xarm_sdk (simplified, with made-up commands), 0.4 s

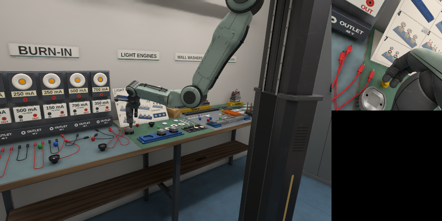R 551 -405 872, 1 0 -100, 18 -98 0, 68, tips 19 12 149, 31 99 150, 9 99 150, -13 49 79. Base. Camera 400 723 1233, -6 -97 -24, -100 6 2
arm.set_servo_cartesian([550.9, -405.5, 872.2, 179.7, -0.2, 10.1])
arm.set_gripper_position(500)
arm.move_thumb(19.2, 12.5, 148.6)
arm.move_index(30.7, 99.5, 150.1)
arm.move_middle(8.6, 99.3, 150.3)
arm.move_ring(-13.2, 48.6, 79.3)
base.move(0.0, 0.0, 0.0)

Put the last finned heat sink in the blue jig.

arm.set_servo_cartesian([558.6, -405.2, 851.2, 179.7, -0.3, 10.1])
arm.set_gripper_position(503)
arm.move_thumb(19.2, 12.1, 148.6)
arm.move_index(30.7, 99.2, 150.1)
arm.move_middle(8.6, 99.5, 150.3)
arm.move_ring(-13.3, 48.9, 78.7)
